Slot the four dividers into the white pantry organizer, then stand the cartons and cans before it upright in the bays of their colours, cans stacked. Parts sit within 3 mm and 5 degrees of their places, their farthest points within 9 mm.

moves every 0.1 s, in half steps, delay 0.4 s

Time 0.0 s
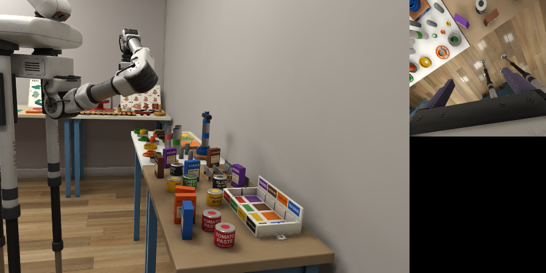C511 R425533618500600500495500400110e452511540

hold
B501499500
B504495500
B508489500
B512483500
B516478500
B519474500
B522470501
B525467501
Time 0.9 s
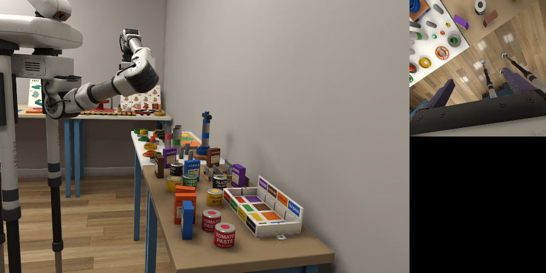C511 R427533616500600500495500400110e454511538

B528463500
B530461500
B531459500
B531458501
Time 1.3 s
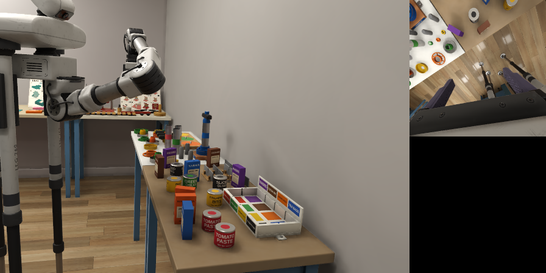C511 R434533605500600500495500400110e461511527

B532457501
B532457500
B531458500
B530459500
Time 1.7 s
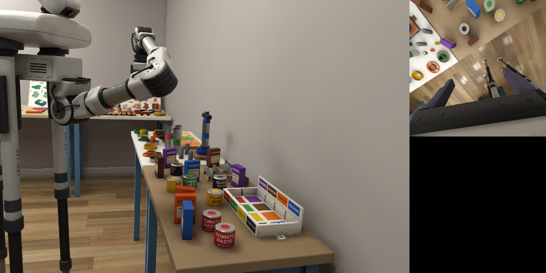C511 R446533588500600500495500400110e473511510

B528462501
B526465501
B524468500
B521472500
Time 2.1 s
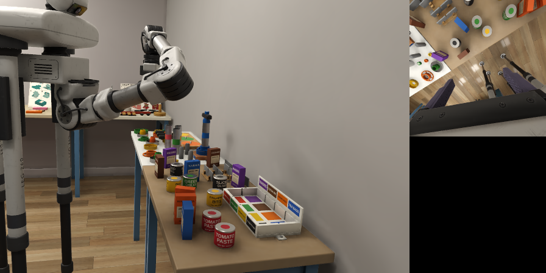C511 R459533568500600500495500400110e486511491

B517477500
B514482500
B510486500
B506491500
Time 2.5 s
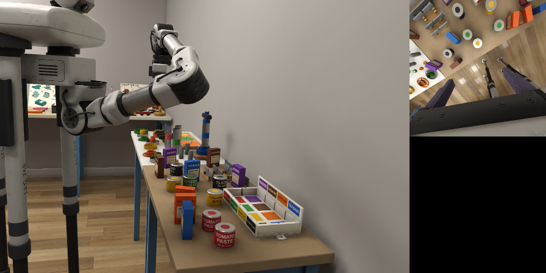C511 R469533553500600500495500400110e497511475

hold
hold
hold
hold
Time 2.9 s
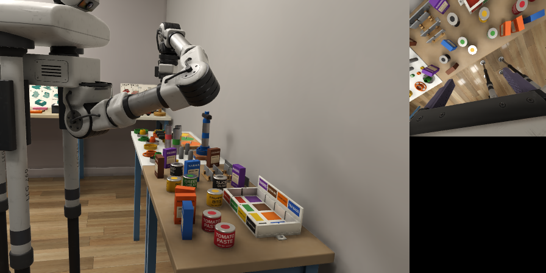C511 R475533544500600500495500400110e503511467

hold
hold
hold
R501498502500506500500e493488493
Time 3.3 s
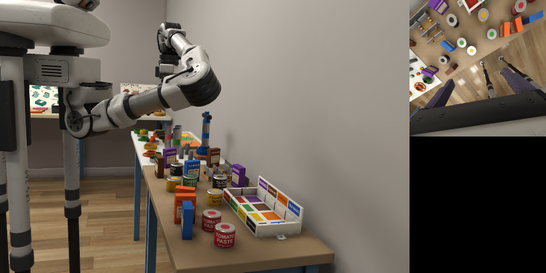C511 R476533543500600500495500400110e503511466

R502496503500512500460e485476488
R508502512500520500460
R515514523500528500460
R526534543500532500500
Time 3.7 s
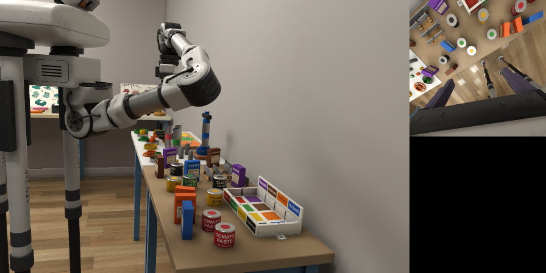C511 R476533543500600500495500400110e503511466

R534552556500532500460
R539564563502530499460
R540570565502528499467
R543572565502530499500
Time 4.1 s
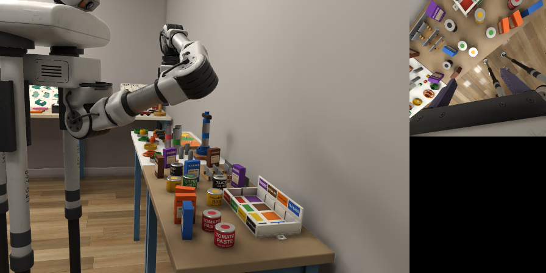C511 R478535547500600500478500403092e501507465

R543572565502534499500
R541572566502536499500
R541574566502538499500
R541574566502538499500
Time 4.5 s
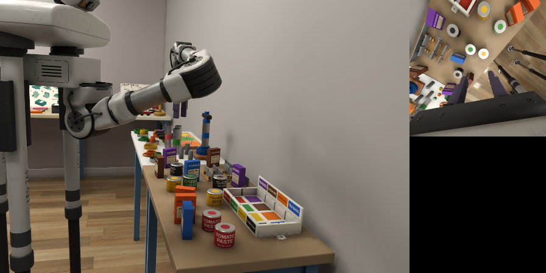C511 R487549560500600500457499410039e503507473

R541574566503538501500
R541572566503538501500
R541572566500538500500
R541574566500536500500
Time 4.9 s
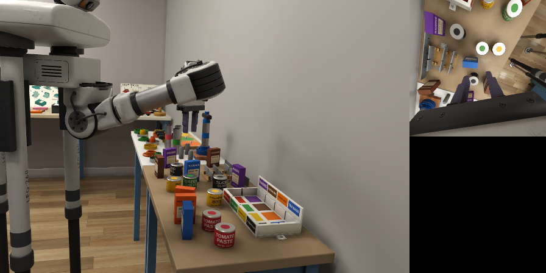C511 R496565574500600500434500425037e507509484

R539574568502536499500
R538568561502534499500
R533560555502532499500
R524544541502524499500
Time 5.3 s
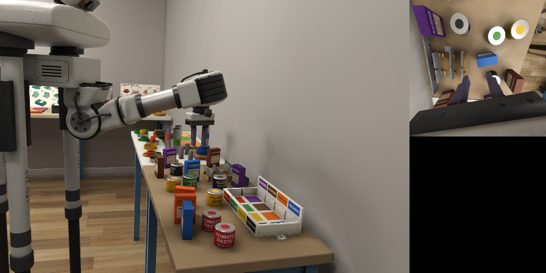C511 R504580588499600500416499446037e510515497

R515528526502514499500
R506514513
R502504503500502500500
R500500500
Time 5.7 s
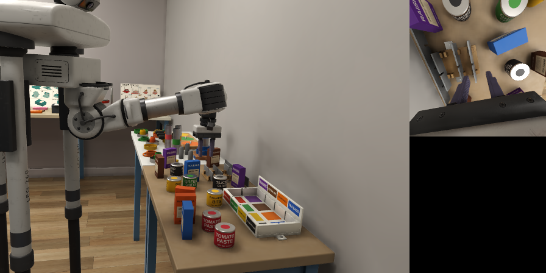C511 R512594600500600500405500468037e511523510

hold
hold
hold
hold
R503508491500500500487
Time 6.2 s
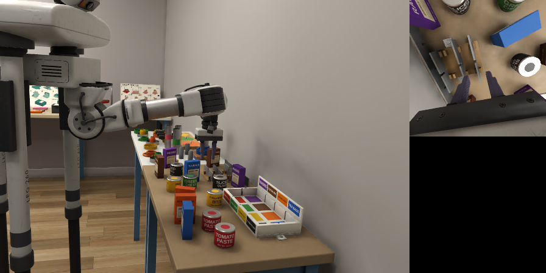C511 R514597602500600500404500473037e511526513

R506520484
R506532487
R503540493
R501544497
R500540500502500499476
R500528500
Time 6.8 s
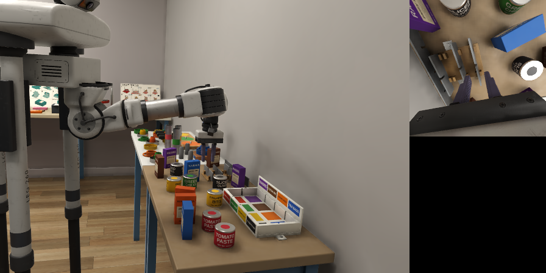C511 R514600600500600500404500473025e511526512

R500514500
hold
hold
hold
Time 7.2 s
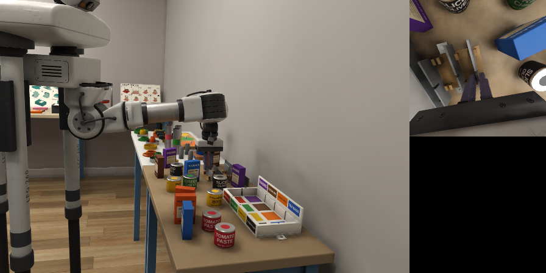C511 R515608600500600501404500472004e512531511

R500496500
R502482499498498501500
R502460496498490501500
R501444490498480501500
R508444476497470499500
R513452461497466502500
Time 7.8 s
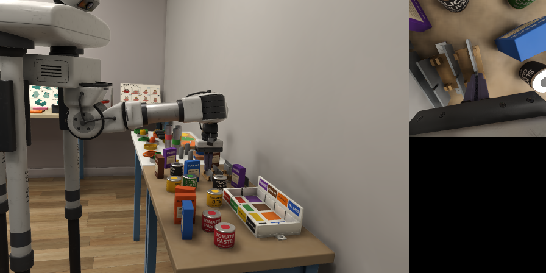C511 R515608600500600501404500472003e512531511

R522464438497464502500
R528472422497464502500
R529484409497466502500
R533492404497470502500
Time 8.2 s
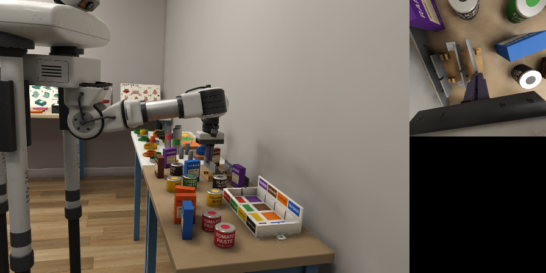C511 R515598597500600500408500460003e511526509

R536498401496468501500
R534500399496466501500
R533500400497464502500
R534500402497464502500
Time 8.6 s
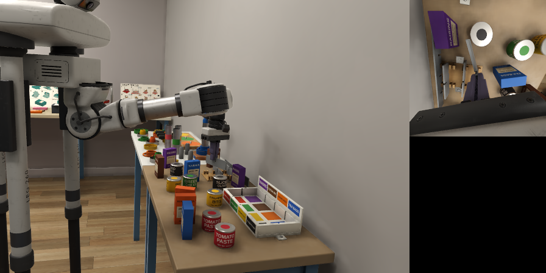C511 R521592581499600497422497437003e512523494

R536502401497464502500
R536502401496464501500
R536502401496464501500
R534502402497464502500
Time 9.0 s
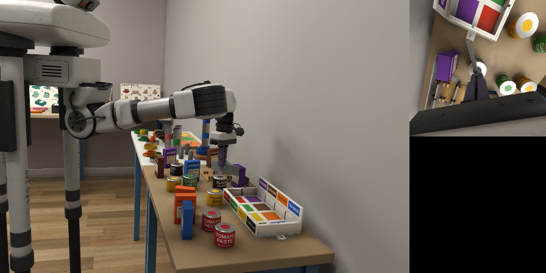C511 R528592560499600495440495420003e510523475

R534502402495464503500
R536500401496466501500
R536500401496468501500
R534502402497470502500
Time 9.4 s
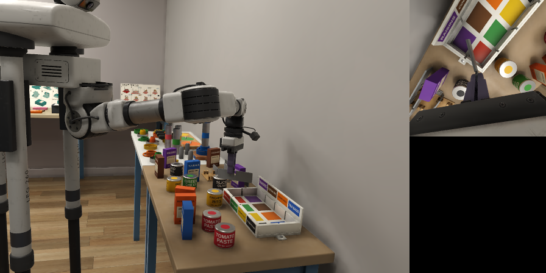C511 R535592538500600492464493407003e504523459

R534504402497472502500
R535506403498472501500
R532510413496468501500
R525514429496466501500
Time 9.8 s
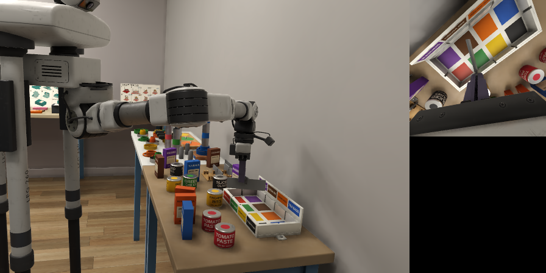C511 R542592517501599490489490401003e497524446

R517514456497472502500
R509512477498478501500
R503508493497486499500
hold
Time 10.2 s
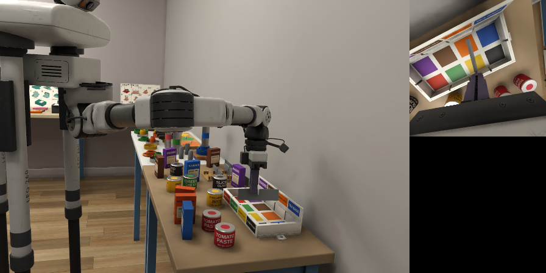C511 R549594496502599488511488401003e490526436

hold
R500500500
hold
hold
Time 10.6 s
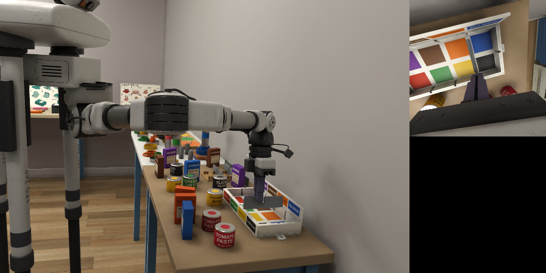C511 R551596490503599487527486405003e488527433

hold
R508506502
R517512504501500502500
R519514504
R518514502
R513512501
R506510501
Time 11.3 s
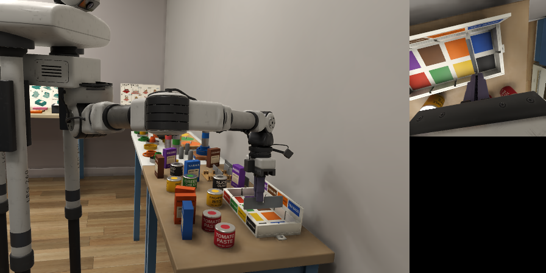C511 R552597490503599486528486405003e488527434

R501506502
hold
R500504500
hold
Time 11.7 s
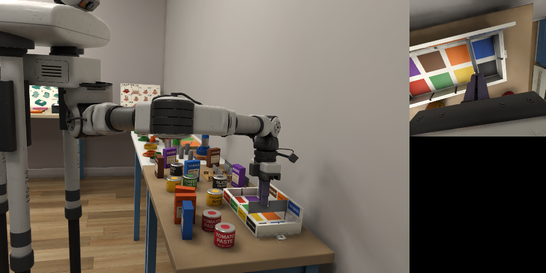C511 R556600490502599487528487405003e491529436

hold
R500502500
R503502501
R506502501
R506502501
R502502503
R502502506502500499500
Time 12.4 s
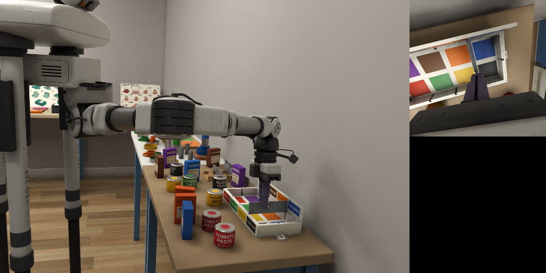C511 R556600491503599487528486405003e491529436

R499502506507500500500
R498502504514500503500
R501504497518500505500
R501504494519500507500
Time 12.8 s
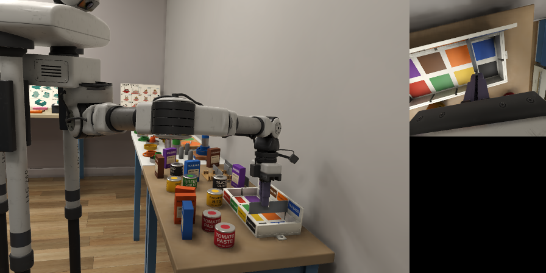C511 R556600491502599487528486405003e491530436

R501504494512500504500
hold
hold
hold
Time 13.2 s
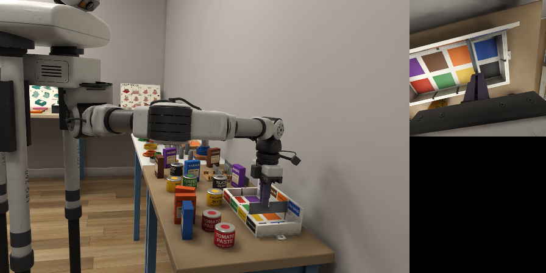C511 R556601491500600496528497404003e490532434

R500508500
R500520500
R500528500
R500530500
R500526500
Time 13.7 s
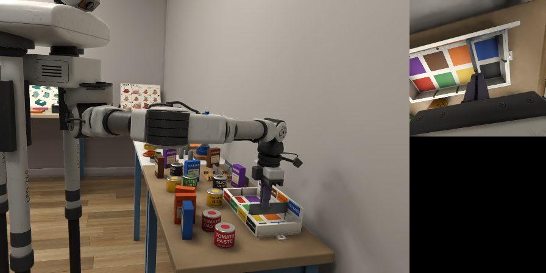C511 R556601490499600500528500404003e488534433

R500518500
R500510500
hold
hold
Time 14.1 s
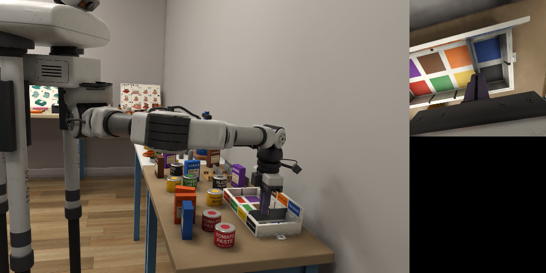C511 R556607490499600500528500404003e489536433

R500512500
R500514500
hold
hold
R500508500
R500504500500500500510
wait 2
R500502500
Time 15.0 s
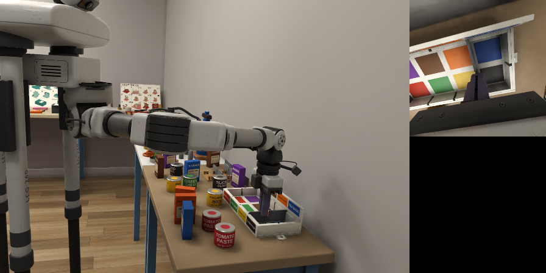C511 R556607490499600500528500404003e489537433

hold
hold
hold
R500486500
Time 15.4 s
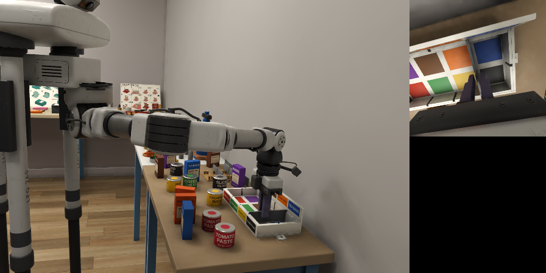C511 R556608490499600500528500404013e489537433

R500472500500502500500
R497460507500510500500
R495454518500522500524
R488458544500530500500
R483464569500534500500
R474474588500534500500
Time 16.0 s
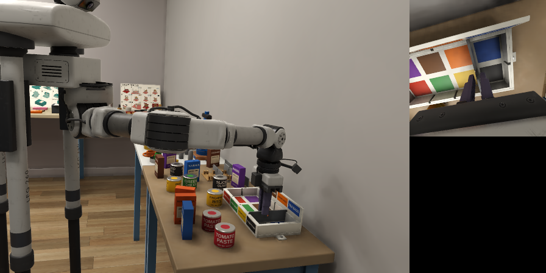C511 R556605490499600500527500404013e489536433

R472480597500530500500
R469486603502528499500
R471490605503530501500
R471490605501532502500
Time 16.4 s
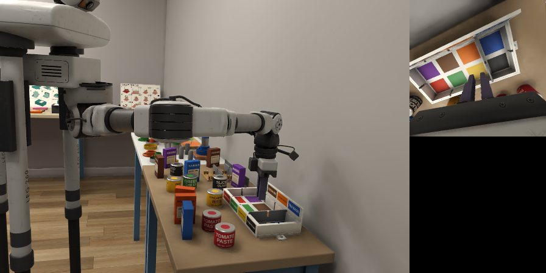C511 R554596499499600500507500400013e491530436

R471492602500534500500
R469492603500536500500
R469492603500536500500
R472492604500534500500
